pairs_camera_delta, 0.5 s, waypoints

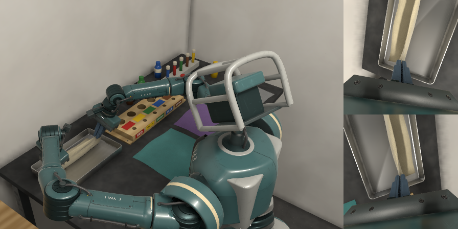R -293 79 1514, -42 72 55, -76 -61 22, 2. L -419 175 1368, -20 53 82, 76 62 -22, 2. Base. Camera 1031, 4 -81 -58

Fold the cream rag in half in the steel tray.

R: position x=+21 y=+29 z=+2 grip=-2 | L: position x=+22 y=+31 z=+2 grip=-2 | base forward=+0 left=+0 turn_left=+0.0
